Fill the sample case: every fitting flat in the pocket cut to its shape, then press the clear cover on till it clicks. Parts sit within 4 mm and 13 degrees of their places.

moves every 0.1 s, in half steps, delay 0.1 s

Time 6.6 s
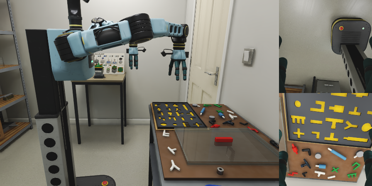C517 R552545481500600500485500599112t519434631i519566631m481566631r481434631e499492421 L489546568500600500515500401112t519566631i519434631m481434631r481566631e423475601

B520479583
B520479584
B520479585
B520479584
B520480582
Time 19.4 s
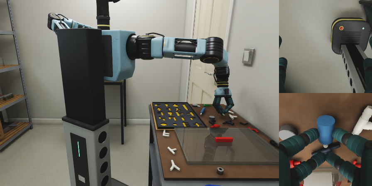C517 R619596478500594466600500500015t519485630i519516631m481507627r481493627e577511440 L433546585500600500586500448112t519566631i519434631m481434631r481566631e364475554

R404452508
R376468511
R354482513
R342492513
R338496514
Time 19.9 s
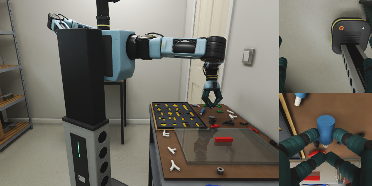C517 R600586480501594466600499500015t519485630i519516631m481507627r481493627e574510431 L433546585500600500586500448112t519566631i519434631m481434631r481566631e365475554

R336498514
R334500512
R338500512
R347502510e516494544
R368510509
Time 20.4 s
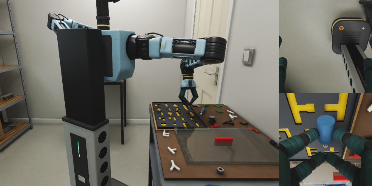C517 R568586484501594466600499500015t519485630i519516631m481507627r481493627e574511430 L433546585500600500586500448112t519566631i519434631m481434631r481566631e365474554

R394524508
R425534503
R454536502
R475528498500500502500
R487518498
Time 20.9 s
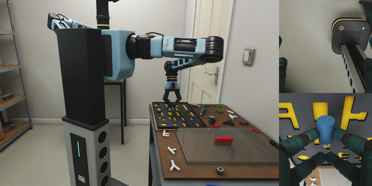C517 R549590486501594466600499500015t519485630i519516631m481507627r481493627e576511439 L433546586500600500586500448112t519566631i519434631m481434631r481566631e365474554

hold
hold
hold
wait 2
R500504498
R502510498500498500500
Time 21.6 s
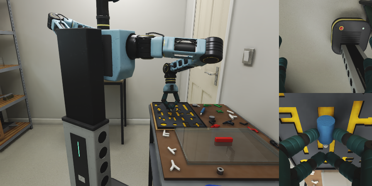C517 R546593486500594466600500500015t519485630i519516631m481507627r481493627e577511441 L433546585500600500586500448112t519566631i519434631m481434631r481566631e365474554

R502516498
R500520498
R500520498500498500500
R498516498
R500512498
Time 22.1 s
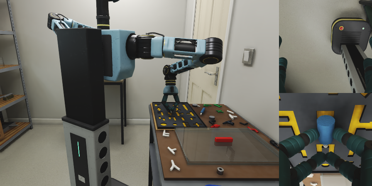C517 R547596486501594466600500501015t519485630i519516631m481507627r481493627e577512442 L433546585500600500586500448112t519566631i519434631m481434631r481566631e365474554

R500508498
hold
hold
hold
hold
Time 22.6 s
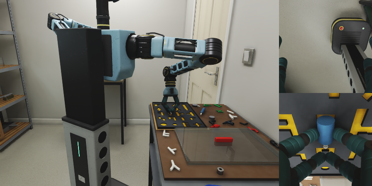C517 R547598486501594466600500502015t519485630i519516631m481507627r481493627e577513443 L433546585500600500586500448112t519566631i519434631m481434631r481566631e365474554

R500502498
hold
hold
hold
R500502498t500503500i500493498m500499500r500501500
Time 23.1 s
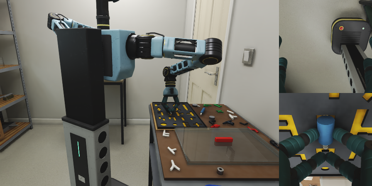C517 R547598486501594466600500502015t519485630i519516631m481507627r481493627e577513443 L433546585500600500586500448112t519566631i519434631m481434631r481566631e365474554

Rt500499500i500499500m500501500r500501500
Rt500498500i500502500m500502500r500498500
Rt500496499i500504500m500504500r500496500
R499500496t500494500i500507500m500509501r500490501
R500494498t500494500i500506500m500511502r500489502
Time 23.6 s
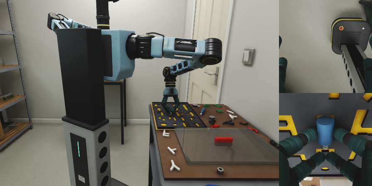C517 R547598486501594466600500502020t519482630i519518631m481509628r481492627e577513443 L433546585500600500586500448112t519566631i519434631m481434631r481566631e365474554

R500484498t500497501i500503500m500510503r500490503
R500474498m500507502r500493502
R505460493500504500500
R514450485498512500500m500503501r500497501
R536448472496530501500
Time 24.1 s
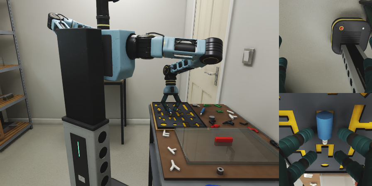C517 R547595485501594466600500501031t519477631i519523631m481521630r481479630e577512441 L433546585500600500586500448112t519566631i519434631m481434631r481566631e365474554

R559454455492550501500
R584468437490568502500
R602482423488578502500
R613492416487584504500e454512412
R619498413489586506500
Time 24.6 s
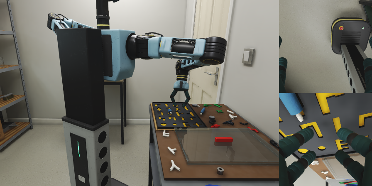C517 R557587478489593464596500473030t519477631i519523631m481522631r481478631e571511424 L433546585500600500586500448112t519566631i519434631m481434631r481566631e365474554

R621500412489584506500
R621500412489580506500
R620498416491574506500
R612500422493566505500
R596504433495556505500
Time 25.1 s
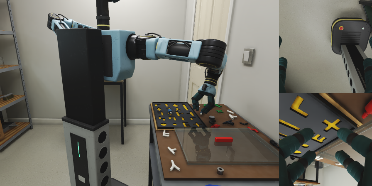C517 R583586459463588472561501421030t519477631i519523631m481522631r481478631e565513413 L433546585500600500586500448112t519566631i519434631m481434631r481566631e365475554

R578510444496544503500
R552518463496530501500
R532522476
R516516489498506498500
hold
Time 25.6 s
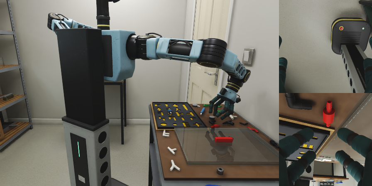C517 R597588449453586483535501406030t519477631i519523631m481522631r481478631e567513415 L433546585500600500586500448112t519566631i519434631m481434631r481566631e365475554

R500502498
hold
hold
hold
hold
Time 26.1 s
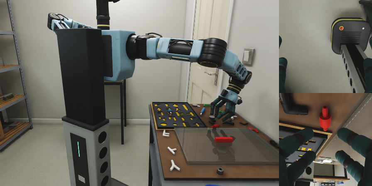C517 R598590449453587483534500406030t519477631i519523631m481522631r481478631e567513416 L433546585500600500586500448112t519566631i519434631m481434631r481566631e365475554

hold
R496498501
hold
R496498501
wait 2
R491504497500502500500
R487510496
R481520493
R478526492
R478530490
